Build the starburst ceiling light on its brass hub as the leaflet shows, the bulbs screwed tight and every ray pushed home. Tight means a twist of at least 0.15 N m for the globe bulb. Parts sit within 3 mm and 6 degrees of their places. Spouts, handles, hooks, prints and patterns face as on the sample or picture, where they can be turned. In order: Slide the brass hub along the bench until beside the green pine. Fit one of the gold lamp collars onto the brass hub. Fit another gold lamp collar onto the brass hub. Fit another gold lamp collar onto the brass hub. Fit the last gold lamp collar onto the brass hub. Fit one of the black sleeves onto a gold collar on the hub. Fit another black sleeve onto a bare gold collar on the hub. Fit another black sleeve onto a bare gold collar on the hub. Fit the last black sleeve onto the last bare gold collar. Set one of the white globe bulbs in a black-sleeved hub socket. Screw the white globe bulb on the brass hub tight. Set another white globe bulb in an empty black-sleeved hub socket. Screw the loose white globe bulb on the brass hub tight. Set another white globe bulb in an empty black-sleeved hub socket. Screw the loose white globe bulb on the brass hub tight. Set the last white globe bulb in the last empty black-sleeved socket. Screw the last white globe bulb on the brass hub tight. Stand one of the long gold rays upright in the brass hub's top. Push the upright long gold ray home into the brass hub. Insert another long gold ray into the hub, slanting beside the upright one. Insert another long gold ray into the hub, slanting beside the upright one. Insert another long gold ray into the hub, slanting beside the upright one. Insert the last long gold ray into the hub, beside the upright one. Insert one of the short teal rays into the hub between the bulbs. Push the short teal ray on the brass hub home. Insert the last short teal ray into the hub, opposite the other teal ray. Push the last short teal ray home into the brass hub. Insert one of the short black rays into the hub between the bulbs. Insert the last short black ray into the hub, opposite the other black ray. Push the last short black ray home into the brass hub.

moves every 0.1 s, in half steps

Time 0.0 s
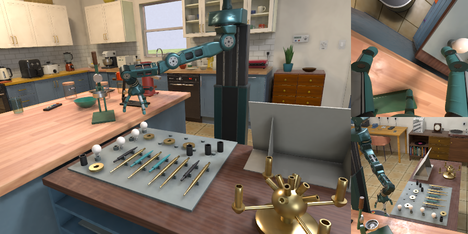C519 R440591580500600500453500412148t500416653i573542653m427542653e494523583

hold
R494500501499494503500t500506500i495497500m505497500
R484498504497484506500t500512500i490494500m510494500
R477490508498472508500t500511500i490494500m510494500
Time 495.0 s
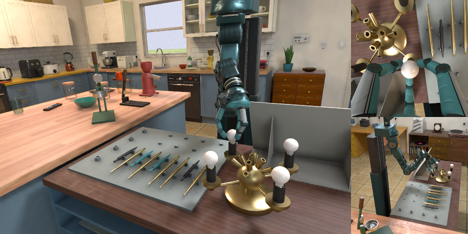C519 R547576432488597478474518595036t500475652i523513653m477513652e560572504

R504498501499570503500
R503498501498528501500i484491493
R498498501
hold
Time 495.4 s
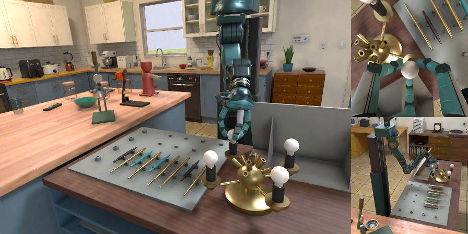C519 R548576432481597482504519598036t500475652i523513653m477513652e564572504

hold
hold
Rt500505499i492496497m507496498
Rt500499500i499500500m501500500
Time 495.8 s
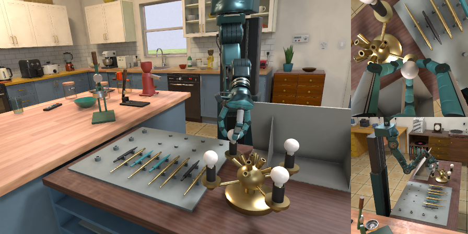C519 R548576432481597482504519598036t500474652i523513653m476514652e564572503

Ri501500500m499500500
Rt500499500i501501500m499501500
Rt500498500i502501500m499501500
R500500500503494501500t500497500i503501500m498501500
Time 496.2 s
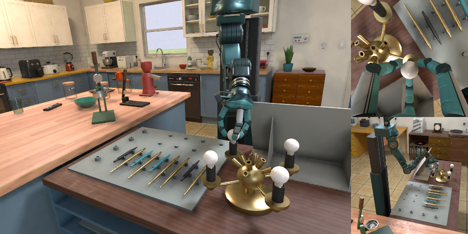C519 R548576432481597482505519598041t500472652i524514653m474515652e564572503

R502500499511462507500t500494500i507504500m494503500
R504500501520426510500t500495500i506503499m496503500
R504500501522408516500t500496500m498501500
R500500500518410517500
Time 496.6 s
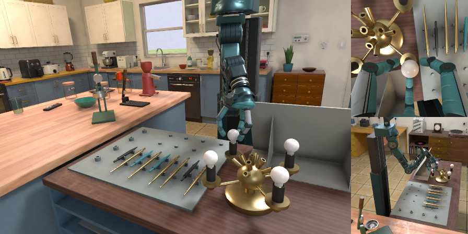C519 R548576432481597485461506592052t500466652i530517653m470518652e560570500

R500500500510442511500
R500498500503478503500
hold
R500500500
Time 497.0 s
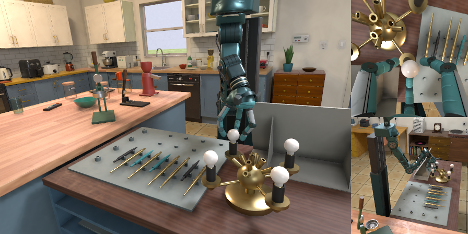C519 R548576432480597484438500579053t500465652i531518652m470517652e558569498

Rt500503500i498499500m502499500
Rt500505500i496498500m504497500
hold
Rt500505500i496498500m504497500
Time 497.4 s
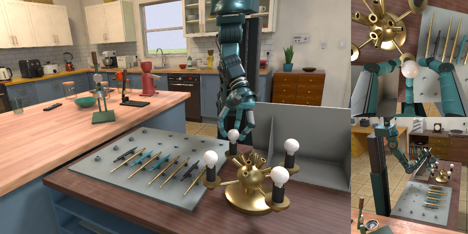C519 R548576432480597484439500579045t500470652i527516652m474515652e558569498

Rt500505500i496498500m504497500
Rt500505500i496498500m504497500
Rt500505500i496498500m504497500
Rt500502499i497498499m504498499
Rt500506497i491495496m509495496
Rt500510495i486492493m514492493
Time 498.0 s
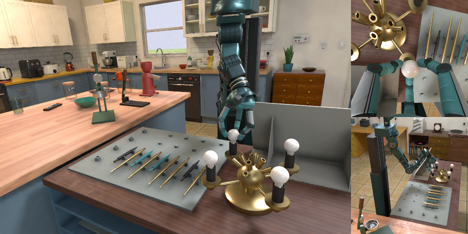C519 R548576432480597484439500579037t500475652i524514652m477513653e559569498

R500500500500508500500
R499500498500544500500t500510496
R501498497500582500500i487493495
R501498497500604500500
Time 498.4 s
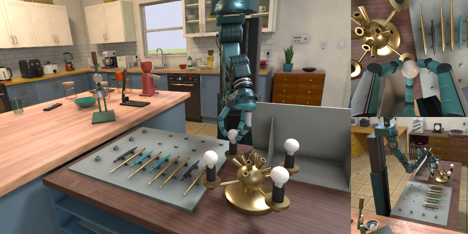C519 R548576432476597493473500596036t500475652i524514652m477513652e562569497

R501498496500602500500
R499498498499566503500
R500498500499528503500
hold
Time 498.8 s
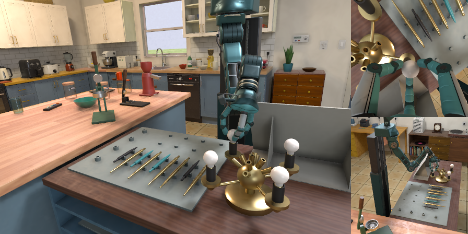C519 R548576431475597503512500599036t500476652i524514652m477513652e566567493

hold
hold
hold
R501498504
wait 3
Rt500505498i493496497m507496497
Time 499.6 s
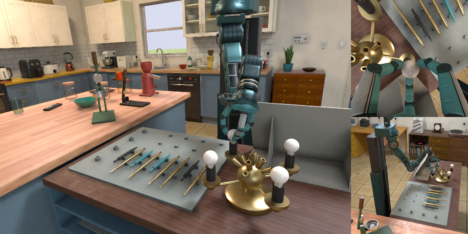C519 R548576432474597503512500599036t500475652i524514652m477513652e566567493

R501498502499500498500t500501500i499500500m501500500
Rt500499500i501500500m499500500
Rt500499500i501501500m499501500
R503490501t500498500i502501500m498501500
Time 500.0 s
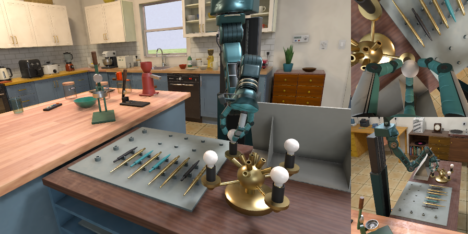C519 R549576432475597503511500599040t500473652i526515653m476514652e566567493

R506478500t500498500i502501500m498501500
R508468499t500491500i507504500m493504500
R508468498t500491500m493504500
R506478498
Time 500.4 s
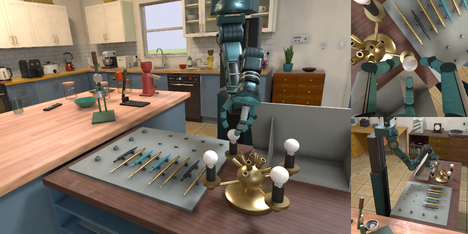C519 R550569431475597503512500599055t500464652i532518653m470518652e567565490

Rt500497500m497502500
hold
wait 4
R499502498
hold
